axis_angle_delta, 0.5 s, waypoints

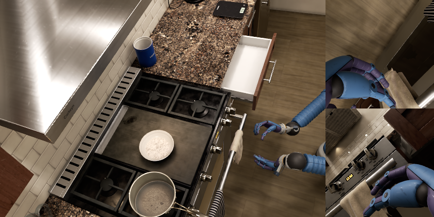R 789 -200 705, 92 35 14, 29 -89 36, 27, tips 15 21 145, 23 62 142, 6 62 142, -10 63 138. L 909 -53 772, 52 -82 -22, 17 -15 97, 23, tips 15 -23 145, 23 -60 142, 6 -60 142, -10 -61 138. Camera 1418 565 2310, -9 -61 -79, -92 36 -17

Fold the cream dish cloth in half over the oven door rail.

right position: 0.6 -0.4 0.2; rotation: 0.95 0.31 0.07 6.7; gripper: 2.3; thumb: 0.0 0.2 0.0; index: 0.0 -0.2 -0.1; middle: 0.0 -0.1 0.0; ring: 0.0 0.0 0.0
left position: 0.5 -0.9 1.0; rotation: 0.71 0.53 -0.47 1.6; gripper: 1.8; thumb: 0.0 -0.2 0.0; index: 0.0 0.3 0.0; middle: 0.0 0.1 0.0; ring: 0.0 0.1 0.0
